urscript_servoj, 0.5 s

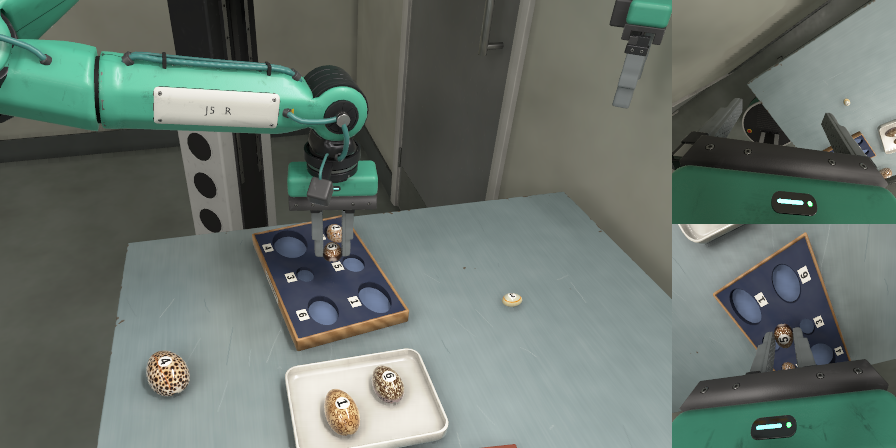R joints 2 62 -35 122 48 -81 103, 363 -354 936, -1 0 -100, -85 -53 0, 25. L joints 75 11 -82 73 -106 91 -118, 651 -14 1108, 0 0 -100, 0 -100 0, 110. Torso joints 859. Camera 682 -892 1412, -41 71 -58, 87 50 0
servoj([0.0302, 1.0770, -0.6185, 2.1214, 0.8401, -1.4065, 1.7921]) # right
rq_move(196) # right
servoj([1.3090, 0.1846, -1.4291, 1.2800, -1.8452, 1.5835, -2.0660]) # left
rq_move(0) # left
set_torso([0.859])

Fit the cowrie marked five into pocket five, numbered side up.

servoj([0.1182, 0.9489, -0.7579, 2.0806, 0.7382, -1.4449, 1.5541]) # right
rq_move(212) # right
servoj([1.3090, 0.1840, -1.4293, 1.2805, -1.8454, 1.5837, -2.0649]) # left
